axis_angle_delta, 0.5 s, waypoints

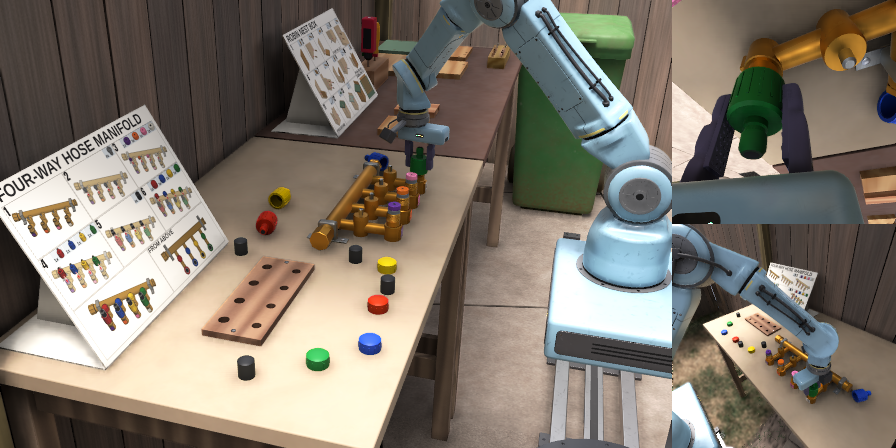R 510 -209 71, -1 -1 -100, 98 -18 0, 36. Camera 204 1311 662, 27 -86 -44, -95 -30 0

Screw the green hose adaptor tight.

position: -1.6 -1.5 0.0; rotation: -0.01 -0.01 -1.00 66.9; gripper: 2.9
